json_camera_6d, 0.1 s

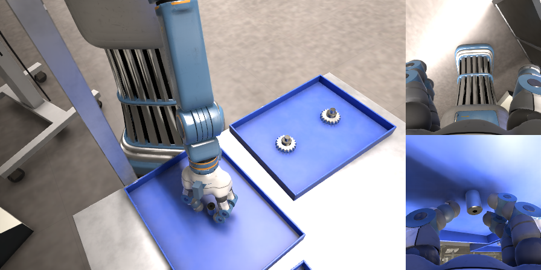R 15 161 654, 11 85 52, 91 13 -39, 33, tips 0 -29 116, 15 27 117, -15 25 117. L 225 -497 860, 10 62 78, -13 79 -60, 115, tips 0 72 116, 15 -71 117, -15 -71 117. Camera 648, -10 -62 -78
{"right": {"position": [0.015, 0.161, 0.654], "rotation": [0.396, -0.517, 0.759, 0.912, 0.126, -0.390], "gripper": 0.033, "thumb": [0.000, -0.029, 0.116], "index": [0.015, 0.027, 0.117], "middle": [-0.015, 0.025, 0.117]}, "left": {"position": [0.225, -0.497, 0.860], "rotation": [0.986, 0.046, -0.159, -0.134, 0.786, -0.604], "gripper": 0.115, "thumb": [0.000, 0.072, 0.116], "index": [0.015, -0.071, 0.117], "middle": [-0.015, -0.071, 0.117]}}

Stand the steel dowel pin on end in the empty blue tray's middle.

{"right": {"position": [0.015, 0.160, 0.653], "rotation": [0.396, -0.517, 0.759, 0.912, 0.126, -0.390], "gripper": 0.035, "thumb": [0.000, -0.029, 0.116], "index": [0.015, 0.029, 0.118], "middle": [-0.015, 0.028, 0.117]}, "left": {"position": [0.225, -0.497, 0.860], "rotation": [0.986, 0.046, -0.159, -0.134, 0.786, -0.604], "gripper": 0.115, "thumb": [0.000, 0.072, 0.116], "index": [0.015, -0.071, 0.117], "middle": [-0.015, -0.071, 0.117]}}
